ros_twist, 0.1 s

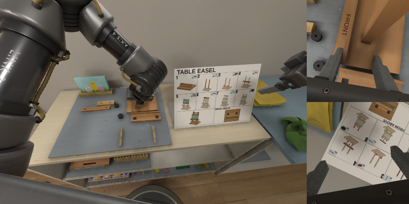R 531 -360 1054, 57 0 -82, -63 64 -44, 110. L 532 154 879, 52 29 -81, 25 -95 -18, 50. Camera 129 12 1300, 68 11 -73, 15 -99 0

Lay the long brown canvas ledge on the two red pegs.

right_twist: {linear: {x: 0.000, y: 0.000, z: 0.000}, angular: {x: 0.00, y: 0.00, z: 0.00}}
right_gripper: {position: 0.110}
left_twist: {linear: {x: 0.001, y: -0.001, z: -0.005}, angular: {x: 0.00, y: 0.01, z: -0.04}}
left_gripper: {position: 0.065}
